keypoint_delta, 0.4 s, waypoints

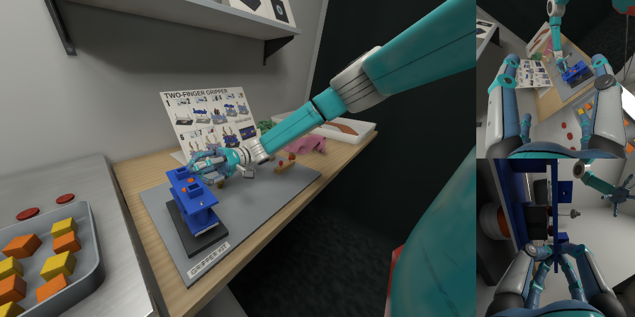R -111 209 322, -82 -2 -58, -40 -70 59, 5, tips 0 -9 122, 9 0 122, 0 10 122, -9 0 122. L -298 -83 101, 66 46 60, 67 0 -74, 126, tips 0 73 123, 73 0 123, 0 -73 123, -73 0 123. Base. Head -42 28. Camera 1182, 0 47 88, 100 0 0

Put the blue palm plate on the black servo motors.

R500504500498497503502503497t500523482i468505472m501467471r532505472 L499500500 B499500500 E500499
